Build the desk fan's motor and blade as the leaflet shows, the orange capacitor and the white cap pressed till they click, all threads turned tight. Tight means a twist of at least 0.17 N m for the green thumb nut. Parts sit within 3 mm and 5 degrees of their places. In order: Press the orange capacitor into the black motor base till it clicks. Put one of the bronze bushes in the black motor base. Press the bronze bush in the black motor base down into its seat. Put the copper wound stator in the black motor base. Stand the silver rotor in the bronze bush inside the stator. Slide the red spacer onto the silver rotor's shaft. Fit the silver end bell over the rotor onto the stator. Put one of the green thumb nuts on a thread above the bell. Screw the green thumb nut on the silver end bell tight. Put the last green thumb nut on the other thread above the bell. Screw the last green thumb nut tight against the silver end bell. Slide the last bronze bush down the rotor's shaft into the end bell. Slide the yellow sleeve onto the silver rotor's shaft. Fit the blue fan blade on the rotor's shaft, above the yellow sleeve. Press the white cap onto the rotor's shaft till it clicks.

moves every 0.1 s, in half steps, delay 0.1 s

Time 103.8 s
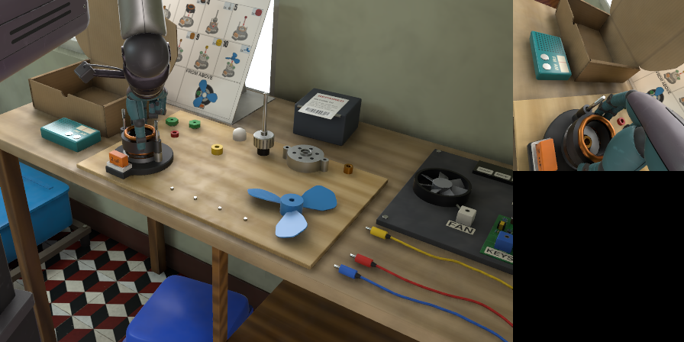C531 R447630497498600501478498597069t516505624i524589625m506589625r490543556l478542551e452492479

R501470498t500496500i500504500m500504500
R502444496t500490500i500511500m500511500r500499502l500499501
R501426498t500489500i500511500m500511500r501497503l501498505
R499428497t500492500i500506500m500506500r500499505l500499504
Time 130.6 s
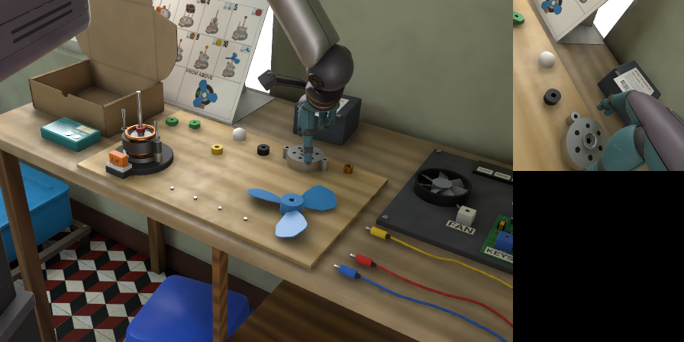C531 R529633498500600502502498600096t515491624i523603625m506603625r490540566l479539559e486508460

R498498499500502500500
hold
hold
R500512500t500506501i500493501m500496500
R500526500
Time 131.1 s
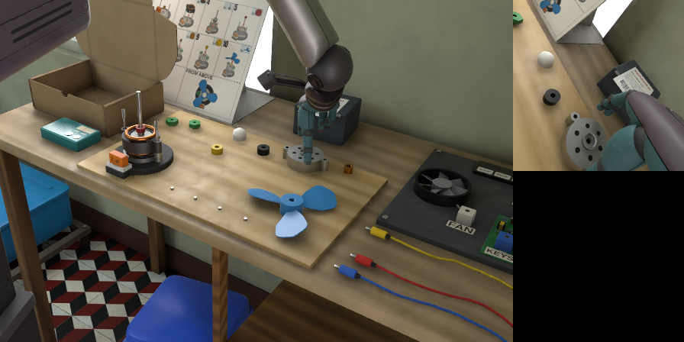C531 R529633498500600502503498600096t515491624i523603625m506603625r490540566l479539559e486508460

R498532499t500505500m500495500
R498528499t500503500i500497500m500495500
R498518499t500503500i500497500m500495500
Rt500504500m500495500
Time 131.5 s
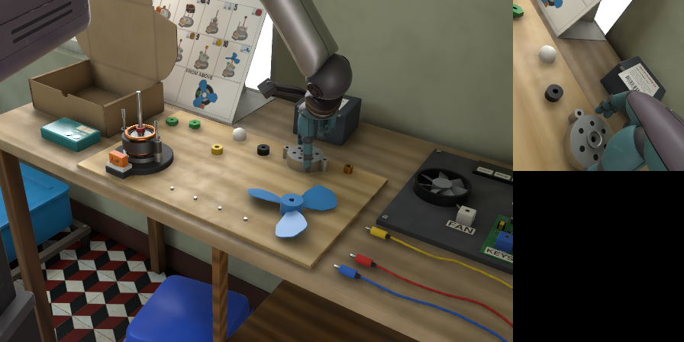C531 R529638498500600502503498600084t515497625i523595626m506597625r490540566l479539559e486513459

Ri501497500m500495500
Rt500503500m500495500
Rt500503500i500497500m500495500
Rt500503500i500497500m500495500
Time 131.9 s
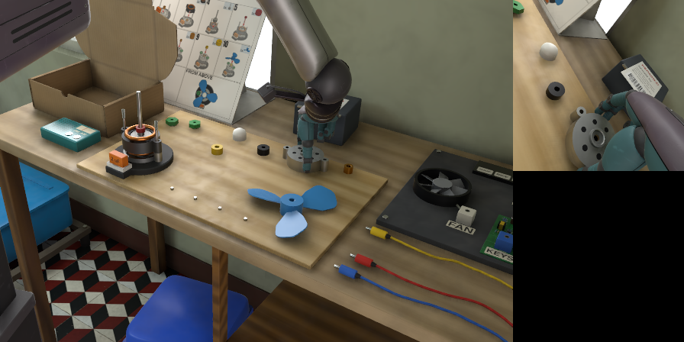C531 R529639499500600502503498600075t515501625i524592626m506591625r490540566l479539559e486514459

Rt500503500m500495500
Rt500498500i500497500m500499500
hold
Ri500497500m500501500
hold
Rt500499500i500497500
Rt500505501i500499500m500497500r500500499
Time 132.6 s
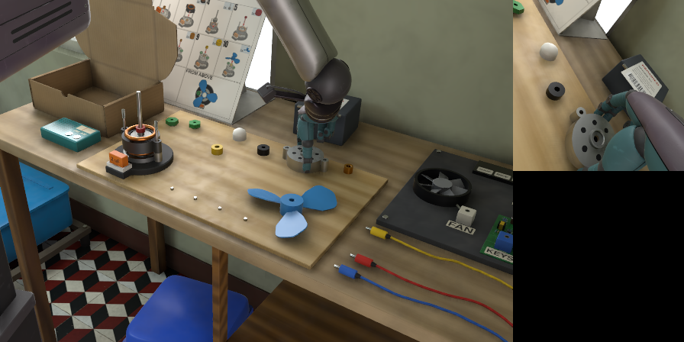C531 R529639499500600502503498600072t515500625i524587626m506588626r490540566l479539559e486514459

R499492497t500515501i499495500m500492499r500500497l500501498
R499480497t501524499i499491499m500488498l501500497
R487460499i499489500r500500497
R470438499t501521498i499488499m500489498r500500497l501500497
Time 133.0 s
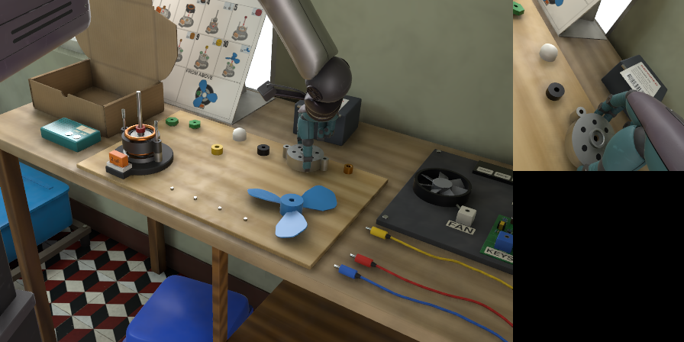C531 R529636498500600502503498600067t515505625i524587625m506586625r490540563l479539557e486511460

R447426500t501521499m500488498r500500497
R428424497r500500497l500500498
R410428498r500500497l500500498
R396432496
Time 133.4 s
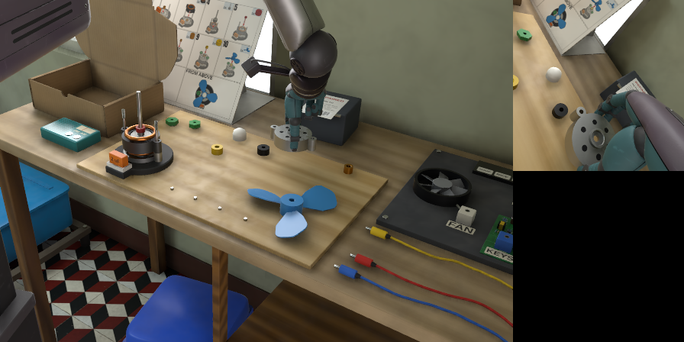C531 R517623498500600502503498600067t515504625i524586625m506585625r490540559l479539554e481495464

R384434497t500522499r500501497l500501498
R378438496500500500500
R374440496
R372442495
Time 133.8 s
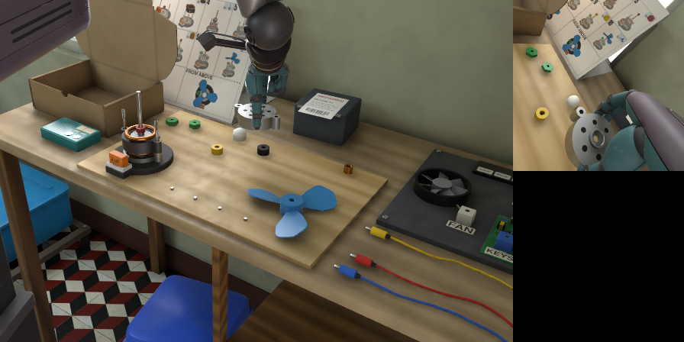C531 R499614498500600502503498600067t515504625i524586625m506585625r490541557l479540552e471480467

R372444495t501522499r499501499l500501499
R375446494499502502500e413436517
R374446496e408440512
R374448496r500502499l500501499
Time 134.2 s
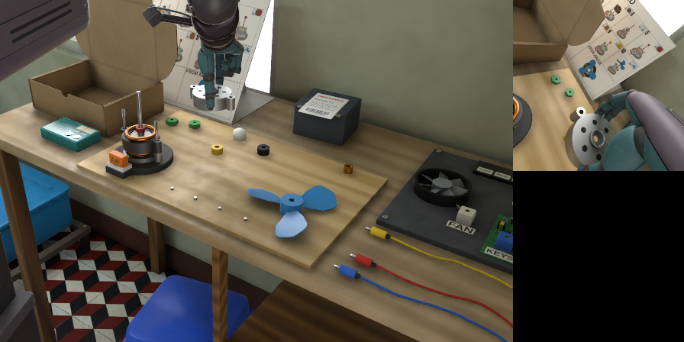C531 R477604498500600502504498600067t515504625i524586625m506585625r490542557l478541551e457469470

R374452496
R379458494
R392470496
R407486496
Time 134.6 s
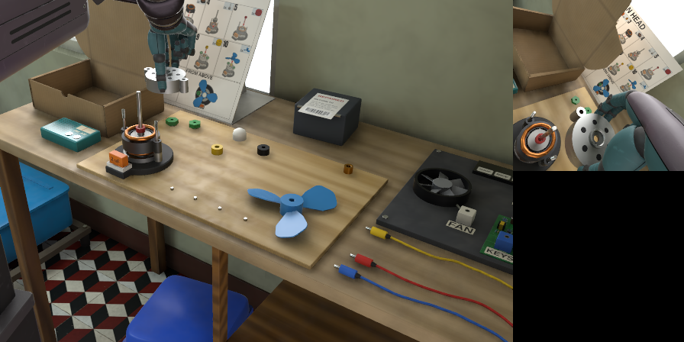C531 R457597497500600502504498600067t515504625i524586625m506585625r490543556l478542550e441460471

R431504497
R461516497500500500500
R485518495
R497512496
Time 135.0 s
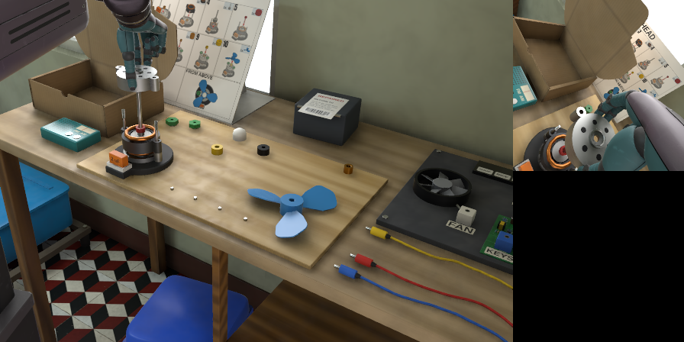C531 R448599497500600502504498600067t515504625i524586625m506585625r490543556l478542550e434462472

hold
R501500498
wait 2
R503500499500502500500
R504502500
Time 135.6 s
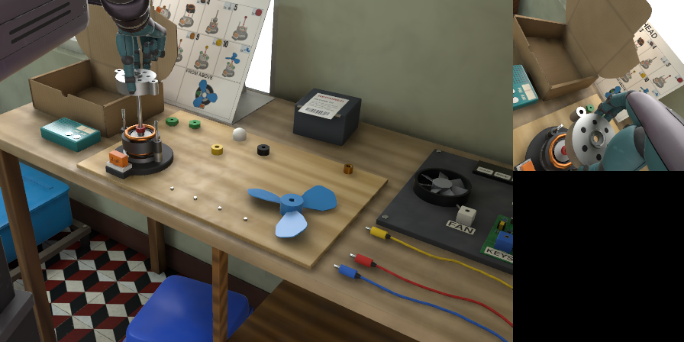C531 R448600497500600502505498600067t515504625i524586625m506585625r490543556l478542550e434463473

R504506500
R503510499
R501516498
R499522497
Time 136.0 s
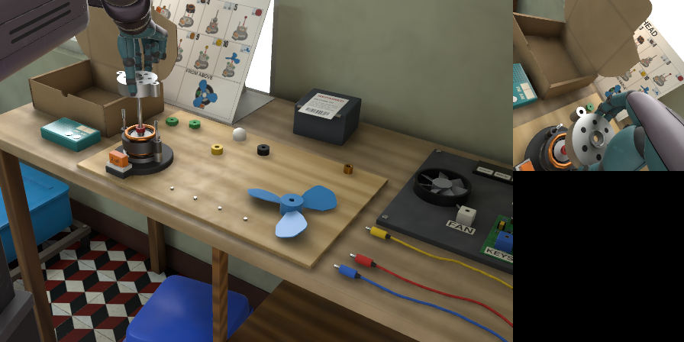C531 R448602497500600502505498600067t515504625i524586625m506585625r490543556l478542550e434464474

R501528498
R501534498
R499534497
R498534499
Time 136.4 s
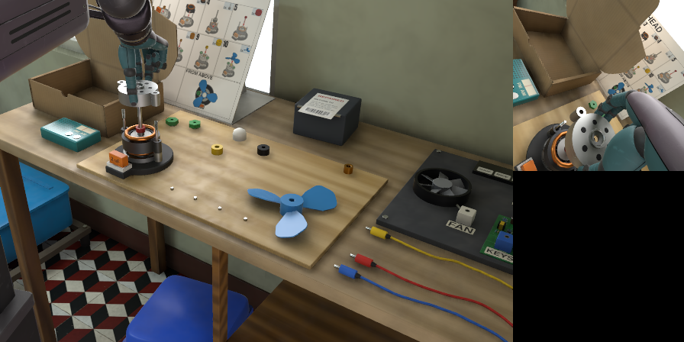C531 R448607497500600502505498600067t515504625i524586625m506585625r490543556l478542550e435470477

R497536501
R497540501e494544517
R497538501e491542515
R498536499
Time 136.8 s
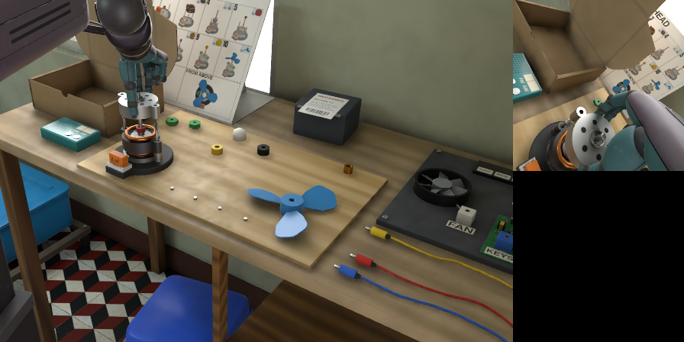C531 R447614498500600502505498600067t515504625i524586625m506585625r490543556l478542550e434477479

R501544498
R501552498
R501550498
R501538498
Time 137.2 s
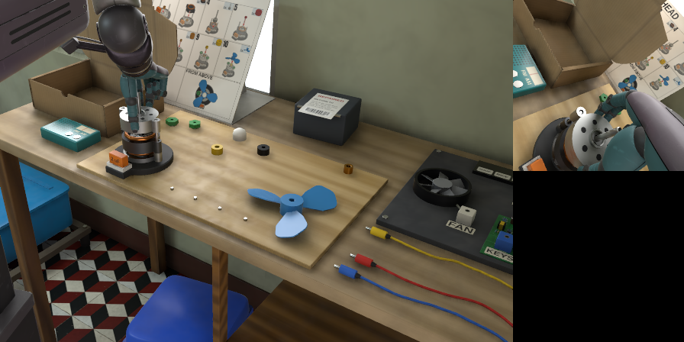C531 R447622498500600502505498600067t515504625i524586625m506585625r490543556l478542550e434485482

hold
hold
R501500498
hold
hold
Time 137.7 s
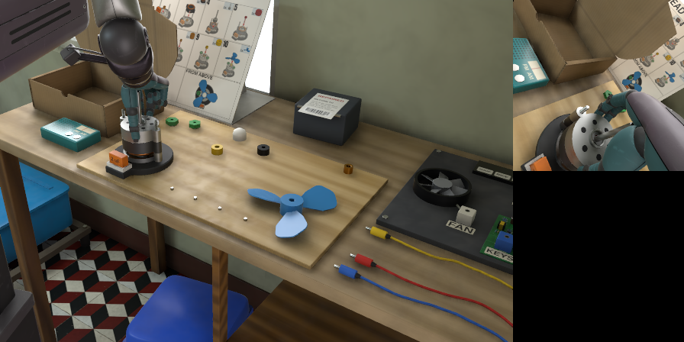C531 R447625498500600502505498600067t515504625i524586625m506585625r490543556l478542550e434488482

Rt501511500i500495500m500495499
Rt501500500i500500501m500499500
Rt500498500i500502500m500502500
Rt500496500i500504500m500504500
Rt500491500i500513499m500514500r500499502l500499501
Rt500490499r500500504l501498505
Rt500495500i500508500m500509500r500499504l500499504
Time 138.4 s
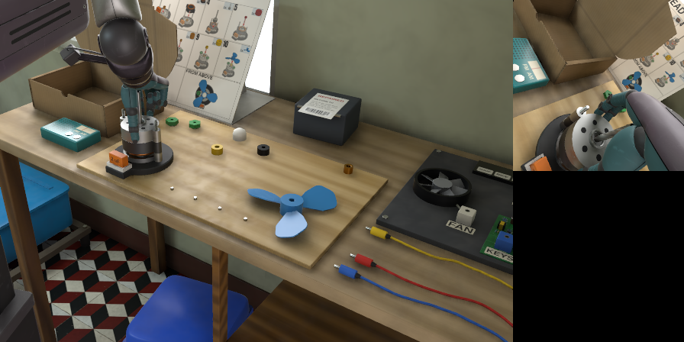C531 R447625498500600502505498600084t515496625i524595625m506594625r490543557l478541551e434488482

Rr500497504l501498504
R501492498t500502500r500497504l500499504
R501484498r500500503l501499504
R501464498r500501503l500500504
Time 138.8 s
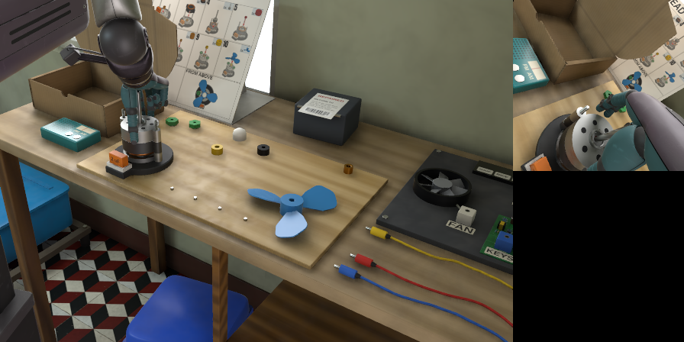C531 R447624498500600502505498600091t515494625i524600626m506600625r490540562l478539557e434487482

R501438498r500500502l501500502
R502418496r500500502
R502408496
R502416496r500500501
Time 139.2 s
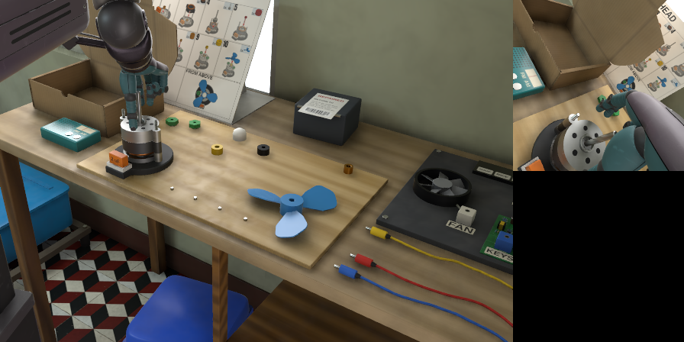C531 R447612498500600502505498600090t515494624i524600626m506600625r490541565l479539559e434475479

R501436498
R501460498
R501480498
hold
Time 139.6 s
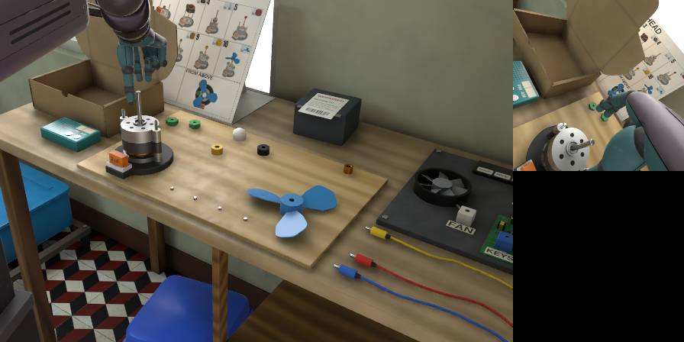C531 R447603498500600502505498600090t515494624i524600626m506600625r490541566l479539559e434466475

hold
hold
R502486501t500513500i500489500m500488500
R504474506
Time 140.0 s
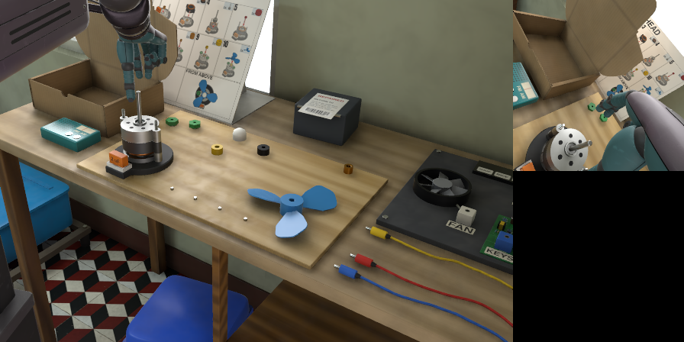C531 R448602498500600502505498600078t515501625i524594626m506594625r490541566l479539559e434465474

R514466522t500512500i500490500m500488500
R524470538500504500500t500511500i500490500m500488500
R529482542500518500500t500505500i500490500m500495500
R526494539500532500500t500505500i500496500m500495500
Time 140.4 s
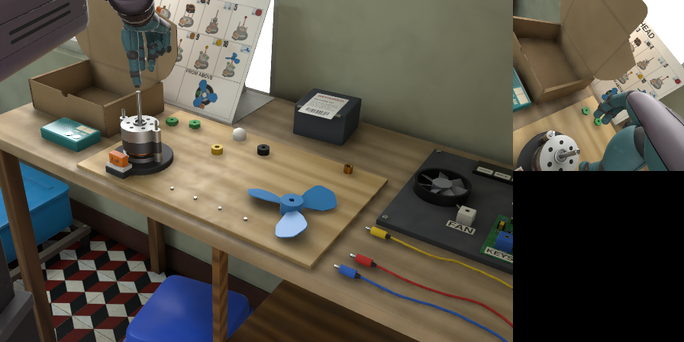C531 R451598503500600502508498600055t515512624i524582626m506582625r490541566l479539559e435461472

R523504535500542500500t500499500m500499500e456510510
R522510537500546500500t500505500i500499500m500496500
R528516544500548500500t500502500i500497500m500498500
R531522552500548500500t500508499i500495499m500496499r500500499l500500499
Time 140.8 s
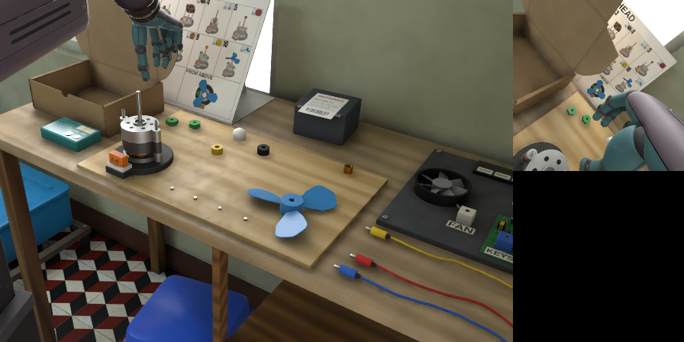C531 R455600511500600501537499593049t515515624i524580626m506579625r490541566l479539559e429463474

R537526559501548498500t500500499i500499500m500499500r500500501l500500501
R538530560501548498500t500499500l500500501
R537532557501548498500i500501500m500501500r500500501
R533532553500548500500m500501500
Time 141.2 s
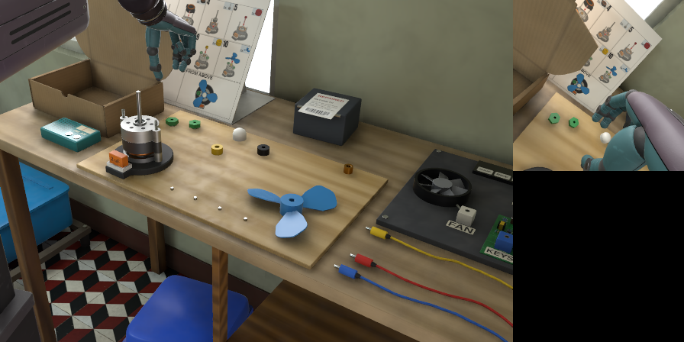C531 R461605520501600501558499581049t515515624i524579626m506578625r490541566l479539560e419472477

R529534547500548500500l500500499
R525534540501548498500
R521538536501542498500
R520542533501534498500
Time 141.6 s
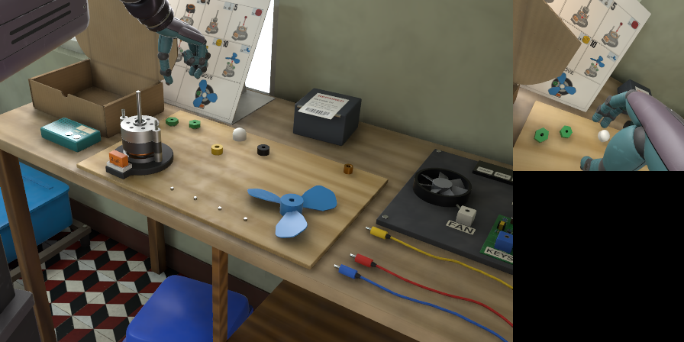C531 R466611528501600501579499562049t515515624i524579625m506579625r490541566l479539559e405487480

R520560533502522501500
R522578532
R519596526
R514600518501500498500
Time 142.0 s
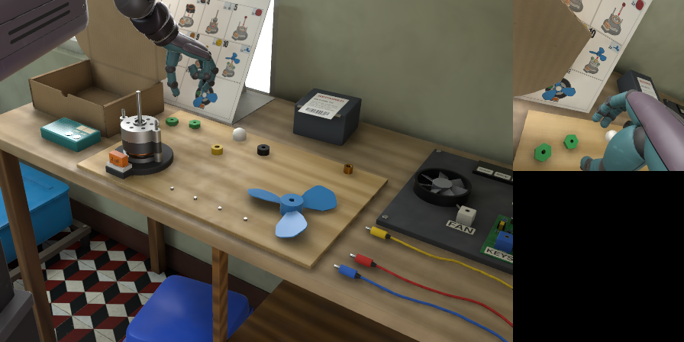C531 R469625534501600501584499554049t515515624i524579625m506579625r490541566l479539559e401505481

R507584508
R504560502
R501532498
R502514496
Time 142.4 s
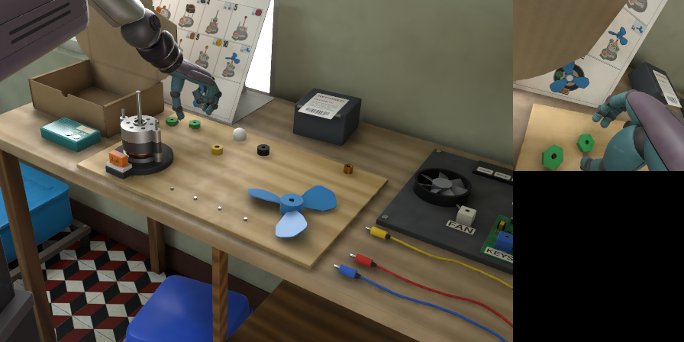C531 R470635535502600501584498554049t515515624i524579625m506579625r490541566l479539559e401519479

hold
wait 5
R504498497
hold
hold
